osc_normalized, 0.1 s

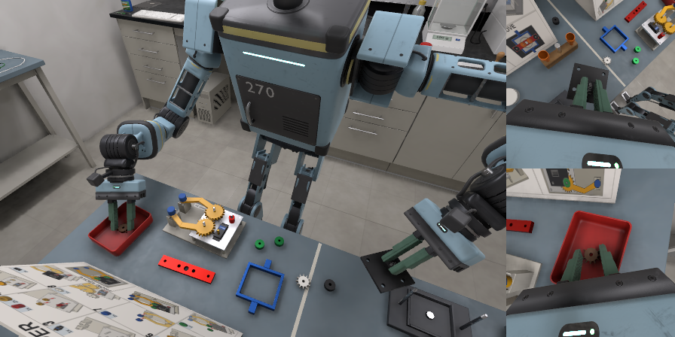R 569 -216 20, 56 31 -77, 48 -88 0, 32. L 425 397 155, 44 -46 -77, -73 -68 -1, 13. Base. Camera 750 276 618, -63 -34 -70, -48 88 1

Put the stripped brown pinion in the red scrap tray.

[0.000, 0.000, 0.000, 0.000, 0.000, 0.000, 0.22, 0.000, 0.000, 0.000, 0.000, 0.000, 0.000, 1.00, 0.000, 0.000, 0.000]
